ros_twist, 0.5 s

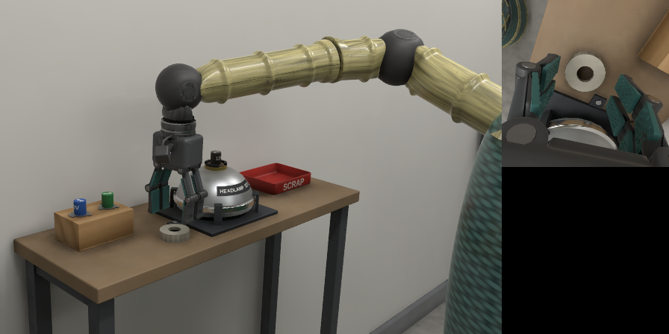R 640 309 58, 2 1 -100, 92 40 2, 69. Camera -342 824 466, 79 -55 -28, -56 -83 5

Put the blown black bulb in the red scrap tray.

twist: {linear: {x: 0.025, y: -0.067, z: 0.170}, angular: {x: 0.50, y: -0.44, z: -0.93}}
gripper: {position: 0.063}
